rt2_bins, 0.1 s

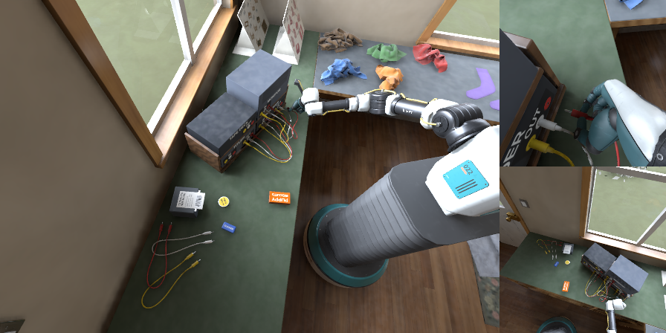R 335 -707 41, 57 -11 -82, -71 -57 -41, 1, tips 17 34 106, 19 56 108, 7 45 64, -10 43 57, -22 42 51. Base. Camera 786 149 1054, -13 -46 -88, -98 20 3

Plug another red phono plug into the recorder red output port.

0 131 125 129 127 128 129 255 128 128 128 128 128 128 128 128 128 128 128 128 128 128 128 128 128 128
